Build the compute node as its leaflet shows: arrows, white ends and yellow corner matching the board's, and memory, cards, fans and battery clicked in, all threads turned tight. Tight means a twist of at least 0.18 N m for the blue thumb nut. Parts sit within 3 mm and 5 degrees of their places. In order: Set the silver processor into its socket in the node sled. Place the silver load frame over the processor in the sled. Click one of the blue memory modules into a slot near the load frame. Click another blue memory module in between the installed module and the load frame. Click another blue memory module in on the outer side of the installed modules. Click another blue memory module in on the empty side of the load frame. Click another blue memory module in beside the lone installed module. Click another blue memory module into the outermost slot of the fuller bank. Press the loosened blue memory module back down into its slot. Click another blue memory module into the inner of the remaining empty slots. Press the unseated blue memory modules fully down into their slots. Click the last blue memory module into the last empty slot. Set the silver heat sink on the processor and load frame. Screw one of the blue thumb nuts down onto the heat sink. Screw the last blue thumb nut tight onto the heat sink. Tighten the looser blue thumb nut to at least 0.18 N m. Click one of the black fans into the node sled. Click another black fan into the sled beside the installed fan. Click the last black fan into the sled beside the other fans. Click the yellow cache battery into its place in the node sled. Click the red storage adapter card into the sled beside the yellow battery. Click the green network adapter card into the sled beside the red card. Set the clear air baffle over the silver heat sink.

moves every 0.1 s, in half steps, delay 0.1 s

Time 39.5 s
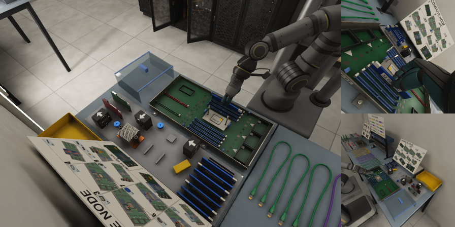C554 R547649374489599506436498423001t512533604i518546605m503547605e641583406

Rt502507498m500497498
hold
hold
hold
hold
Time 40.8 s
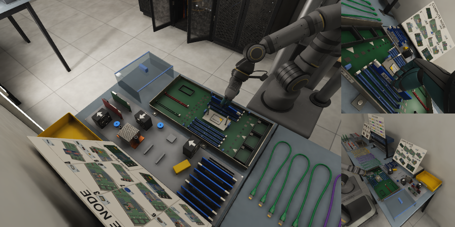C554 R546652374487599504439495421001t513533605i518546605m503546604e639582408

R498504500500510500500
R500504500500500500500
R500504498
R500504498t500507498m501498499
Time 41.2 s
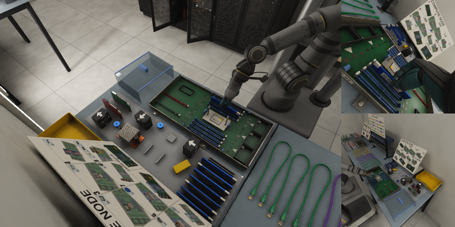C554 R546653374487599504437495423001t513533605i518546605m503546604e639582408

R502504498
R502502498
R502502498498500498500
R498504498498500496500
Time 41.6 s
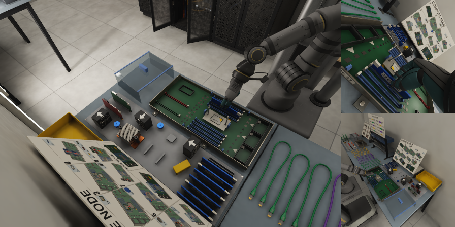C554 R547654374487599504437495422001t513533605i518546605m504546604e639582408

hold
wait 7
Rt501506499i500496499m500499500
Rt500502500i500499500
Rt500499500i500501500m500501500
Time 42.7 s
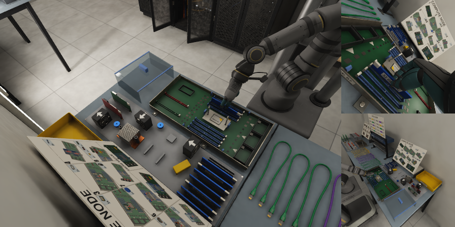C554 R547654374489599503437495422001t512533605i518546606m504547605e638582408

Ri500501500
Rt500498500i500502500m500502500
Rt500498500i500503500m500503500
Rt500498500
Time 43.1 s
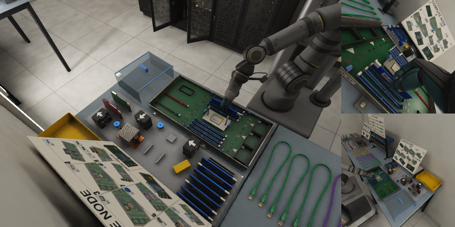C554 R547654374489599503437495422005t512531605i518548606m504548605e638582408

Rt500498500m500501500
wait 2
Rm500500501
hold
R498496500t501500499
R498488500
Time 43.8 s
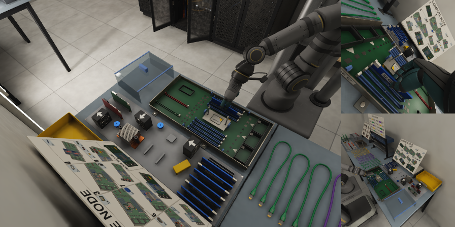C554 R547654374489599503437495422009t512528605i518550606m504550605e638582408

R500478500500500498500
R500474500497500488500
R502476500494502479500
R500486500494502479500
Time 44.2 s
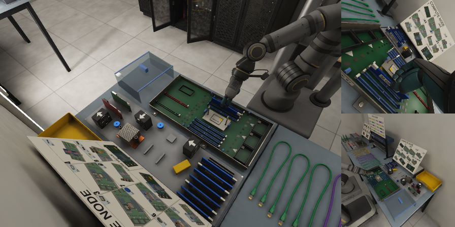C554 R547650374492600502437497422009t513529604i518550606m504550605e639582408

hold
hold
hold
R487498508t500501501i500497500m500497500
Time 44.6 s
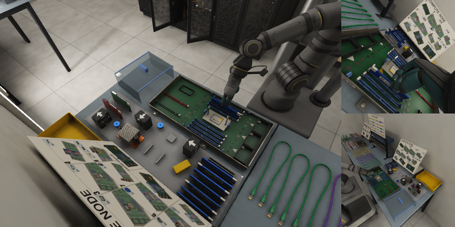C554 R547649374500600500436500423009t513528604i518550606m504550605e636581407

R474496517t500504501i500494500m500495500
R463496528t500504500i500494500m500494500
R457498533t500506499i500494499m500494499
R459500531t500503499i499497499m500499499
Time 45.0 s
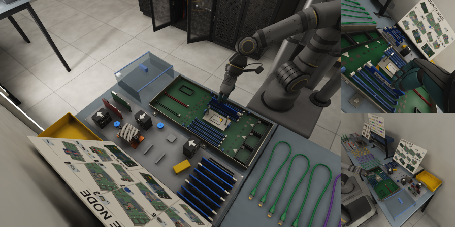C554 R543649377500600500436500423001t513532605i518545606m504545606e633580406

R463504526t500507498i499495498m500499499
R478508517t501511496i499492497m500498499
R489512507t502514494i499490496m500496498
R496510502t501506498i500495498m500499499
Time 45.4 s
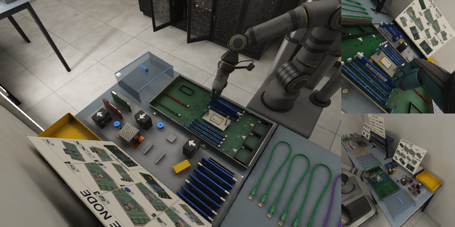C554 R538650381500600500436500423000t512536604i518542605m504543604e627579406

R500510500t501501500i500498499m500501500
R498514498i500499499
R498520496t501501499
R498528496t501504498i499497499m500501502
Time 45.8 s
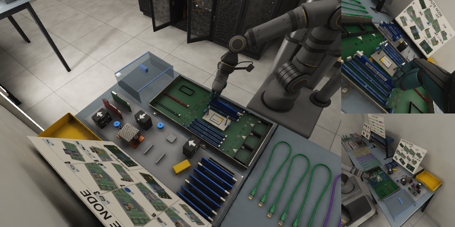C554 R537651381499600500436499423000t512535604i518542605m504541602e626579406

R498532498t502511496i499493497m500501501
R500528498t502514495i499491496m500500501
R500520496t502510497i499494498m500501502
R502504498t502510496i499493497m500500501
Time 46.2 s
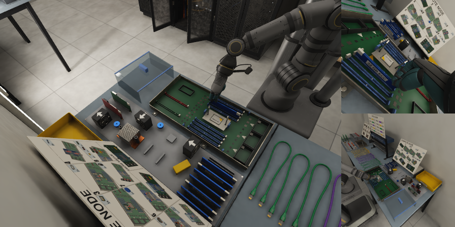C554 R537654381499600500436499423000t512536603i518541605m504540602e624579405

R502494498t502511496
R502482498t502512495i499492496
R500472496
R500476498m500498499
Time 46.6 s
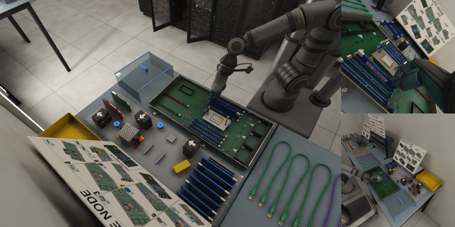C554 R537652381500600500436500423000t511536603i517542605m504542604e625579406

R498488498
hold
hold
hold
R500480498
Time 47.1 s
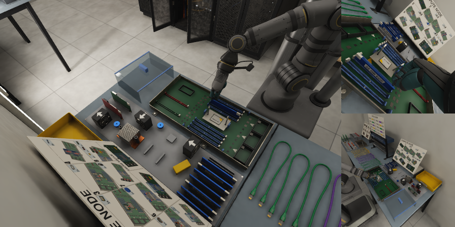C554 R537649381500600500436500423000t511537603i517542605m504542604e626579406

R499460492t502507497i500495498m500501500
R496450464t501497500i501503500m500506501
R492456430t501491501i501509501m500509502
R490478394t501491501
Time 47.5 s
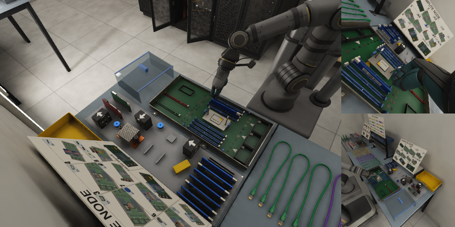C554 R537644379500600500436500423000t512536603i517543605m504543604e627579406

R488500375
R489516364498500500500
R486520363
R488522362496500502500t500500501
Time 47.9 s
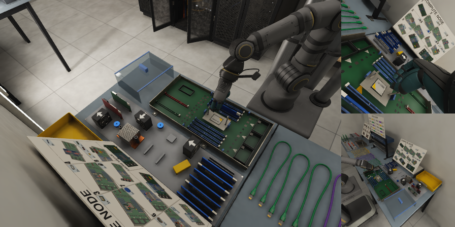C554 R535642359500600500436500423011t512528604i518551606m504551606e622579403

R486522363
R486522363t500501500
R486522363498502502500
R489522364
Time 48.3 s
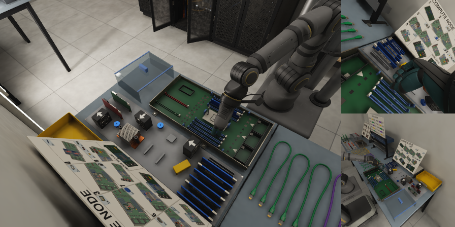C554 R533646335499600499436499423011t512527605i518551606m504551606e611579397

R490522374
R491526406
R493530442498500502500
R495524476
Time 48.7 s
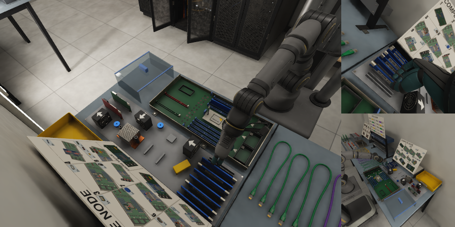C554 R531650313499600499436498424010t513528604i518551606m504551606e600582388

R497512492
R498502500498500500500
hold
hold
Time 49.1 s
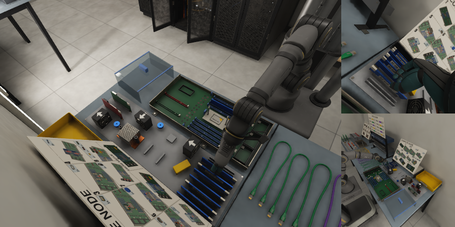C554 R530653309498600498436497423010t513528604i518551606m504551606e598583386

R500500500
hold
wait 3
R500508502
R500516504
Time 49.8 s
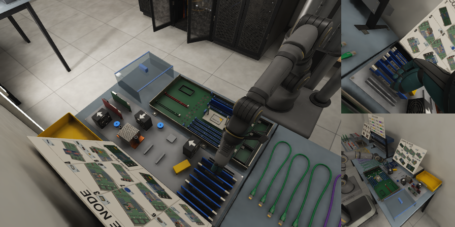C554 R530653310498600498436497423010t513528604i518551606m504551606e598583386

R500520502
R498518498500498500500
R496516496
R496514498
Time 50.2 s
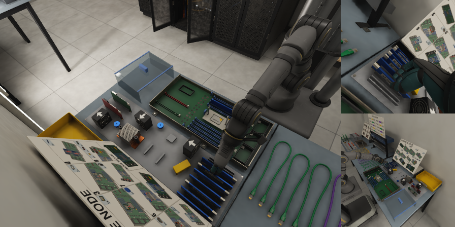C554 R530656310498600498436497423010t513528604i518551606m504551606e597583386

hold
R500506500
Rm500501500
hold
hold
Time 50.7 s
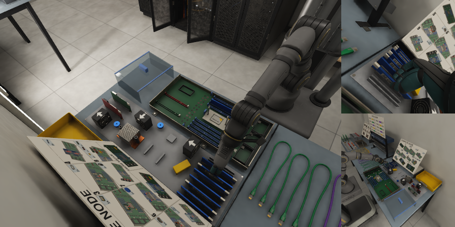C554 R530657309497600497436496423010t513528604i518551606m504550605e597584385

Rt500504500i500493499m500496500
hold
Rt500504500
Rt500501500i500495500m500496501
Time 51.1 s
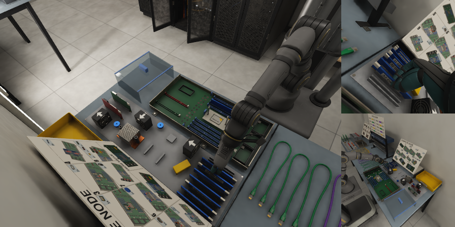C554 R530657309497600497436496423003t513530604i518546605m504546605e597584385

Rt500503499i500499499m500501500
Rt501507497i499497498m500500499
hold
Rt501507498i500495499m500498500
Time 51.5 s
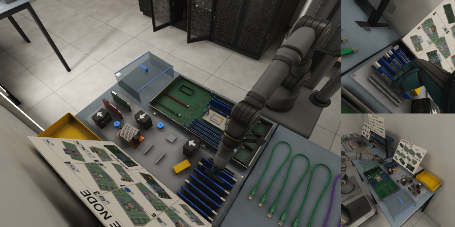C554 R530657309497600497436496423001t513532604i518545605m504546604e597584385

Rm500498500
hold
R500498500i499495498
R500488502
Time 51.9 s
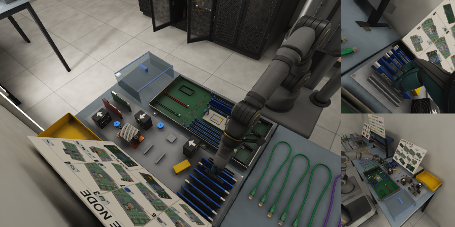C554 R530657309497600497436496423001t513532604i518545606m504546605e597584385

R500466502
R498438500
R501418510
R505408528
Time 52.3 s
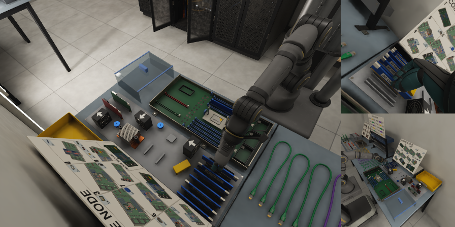C554 R530650310498600498436497423001t513532604i517545605m504546605e598583386

R513416561502500502500
R519436592504500504500
R525458616506502503500
R527472628508502503500
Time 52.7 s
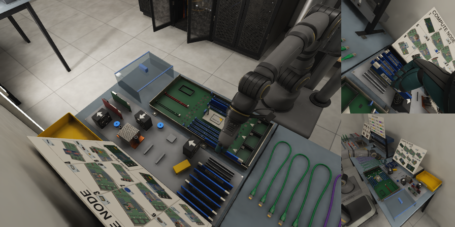C554 R533637321496600499436497423001t513532604i517545605m504546605e606580393

R527476632508502503500
R527478634508500503500
R529478632508500503500e585508539
R527482632508500503500
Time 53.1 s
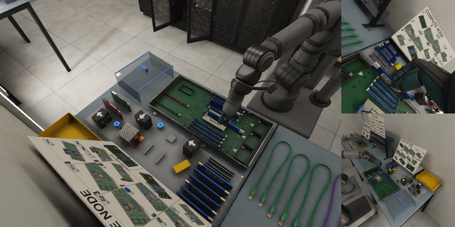C554 R538632344493600503436498423001t513532604i517545605m504546605e621578402

R526498624508500503500
R523526610506500503500
R516556583506500501500
R508580551
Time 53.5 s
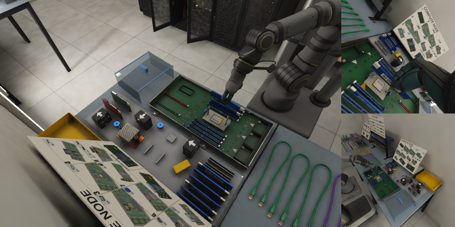C554 R543633366491599507436499423001t513532604i517545605m504546605e634581408

R503584524
R501574508
R500550502
R498526500
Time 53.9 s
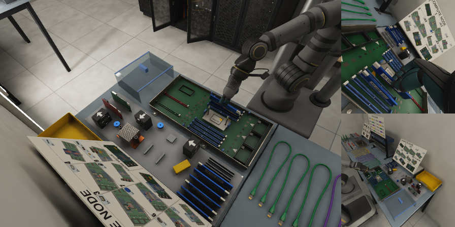C554 R544647371491599508436501423001t513532604i517545605m504546605e635582410

R498510500
hold
hold
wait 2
Rt500506498m500497498
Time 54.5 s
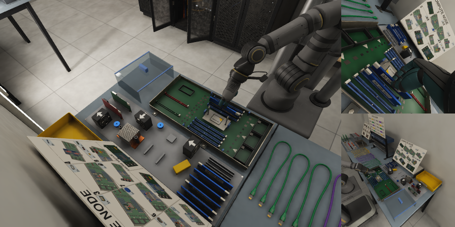C554 R544649371491599509436501423001t513532604i517545605m504546605e635581410

hold
hold
hold
R498506498500502500500
R498512496502504500500
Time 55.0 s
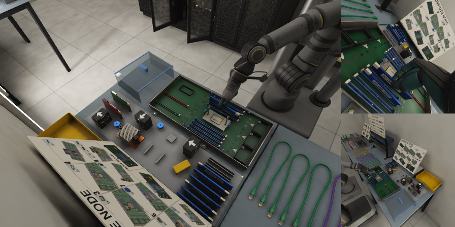C554 R544649371491599509436501423001t512531604i517545605m503545604e635581410

R498516496
R498514498
R498510500500496502500
R498506500500494500500
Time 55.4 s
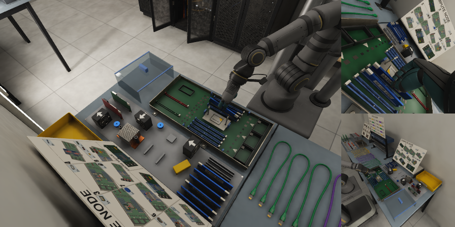C554 R543651370491599510434502424001t512531604i517545605m503545604e634581409

R498504498500502500500
R498504498500510500500
R500506498
R498504500500500500500
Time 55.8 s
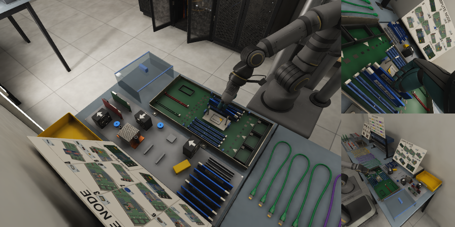C554 R543652370491599510435501424001t512531604i517545605m503545604e633581409

R500504498
R500504498
R502504498
R502502498
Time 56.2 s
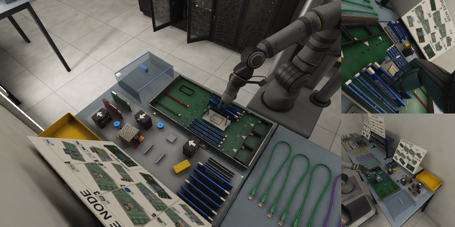C554 R543653370491599510434501425001t512531604i517545605m503545604e633581409

R500502498498500498500
hold
R498504500
R498504500500500498500
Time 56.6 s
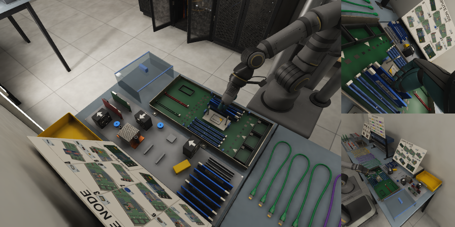C554 R544654370491599509434501425001t512531604i517544605m503545604e633581409

hold
hold
hold
R500502498
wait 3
